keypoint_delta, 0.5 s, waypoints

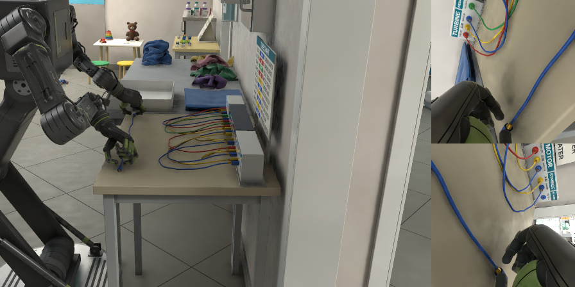R -278 587 1374, 4 83 -56, 100 0 7, 6, tips 17 32 106, 18 62 108, 7 43 74, -10 40 66, -21 39 59. L -325 585 1927, -2 84 54, -100 0 -4, 6, tips 18 -32 107, 18 -62 108, 6 -43 74, -10 -40 66, -22 -39 59. Base. Camera 597, 1 34 94, 100 -3 0

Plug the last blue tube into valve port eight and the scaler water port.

R500511500505502501496502501t500500500i500499500m500500499r500500500l499500500 L500513500504500500495500499t500500500i500500500m500500500r500500500l501500499 B500500500
